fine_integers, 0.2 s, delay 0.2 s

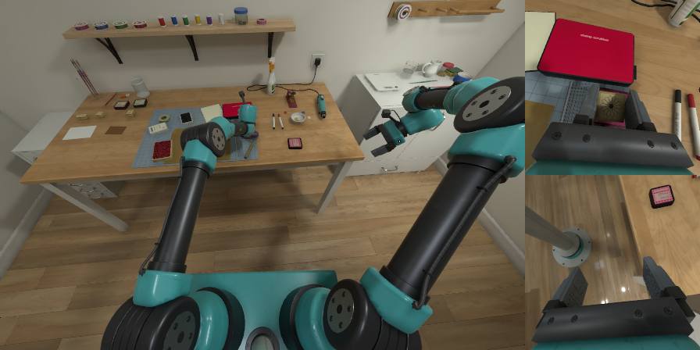R 599 -465 184, 0 71 -70, 100 1 0, 88. L 973 65 69, 80 9 -60, 11 -99 0, 41. Camera 44 -2 742, 59 -1 -81, -2 -100 0
59862,-46499,18424,-17515,-17624,-7328,8778,97288,6548,6851,-27611,-1570,-13864,4098

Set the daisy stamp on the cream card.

59848,-46495,18438,-17516,-17626,-7328,8778,94010,13722,9021,-27098,-3121,-13543,2998
